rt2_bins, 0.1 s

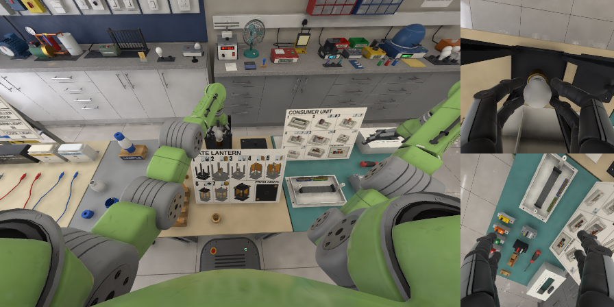R 401 -605 317, 0 0 -100, 86 51 0, 126, tips 18 -74 147, 18 74 147, -18 74 147, -18 -74 147. L 669 35 148, 0 0 -100, 11 -99 0, 43, tips 19 29 147, 18 -30 147, -18 -30 147, -18 30 147. Base. Head -2 56. Camera 106 -6 794, 55 -2 -83, -4 -100 0

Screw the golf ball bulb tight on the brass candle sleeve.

0 128 128 128 128 128 128 0 128 128 128 128 128 128 128 128 128 128 128 128 128 128 128 128 128 127 191 128 124 128 128 132 128 128 133 128 128 123 128 128 128 128 128 128
